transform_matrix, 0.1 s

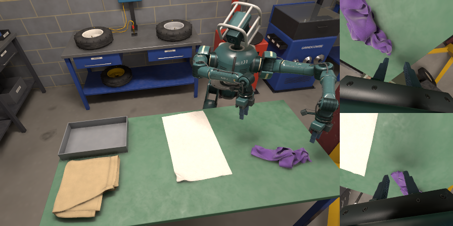R 518 90 1013, 12 12 -98, -90 44 -6, 37. L 536 457 946, 11 9 -99, -79 62 -3, 39. Base. Camera 1408 -26 1823, -69 -24 -69, -28 96 -5
right matrix: -0.422 -0.898 0.123 0.518 -0.892 0.435 0.125 0.090 -0.166 -0.057 -0.985 1.013; gripper: 0.037
left matrix: -0.607 -0.786 0.113 0.536 -0.782 0.617 0.092 0.457 -0.142 -0.032 -0.989 0.946; gripper: 0.039
base: 0.000 0.000 0.000

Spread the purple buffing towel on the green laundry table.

right matrix: -0.423 -0.898 0.124 0.518 -0.891 0.437 0.126 0.090 -0.167 -0.057 -0.984 1.013
left matrix: -0.497 -0.863 0.089 0.547 -0.860 0.504 0.082 0.459 -0.116 -0.036 -0.993 0.935
